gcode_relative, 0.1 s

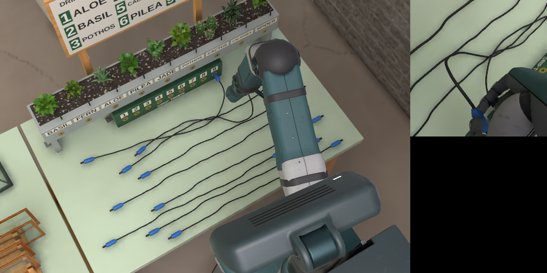R 579 -191 113, 34 -69 -64, 21 72 -66, 1, tips 18 35 106, 18 58 108, 7 45 62. Base. Camera -135 363 1684, 36 -20 -91, -50 -87 -1

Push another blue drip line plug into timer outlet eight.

G91 G1 X8.5 Y17.3 Z-17.0 A-0.2 B0.9 C3.3 S0.0
M100 (thumb) 0.1 -1.0 0.5
M100 (index) 0.0 1.5 0.4
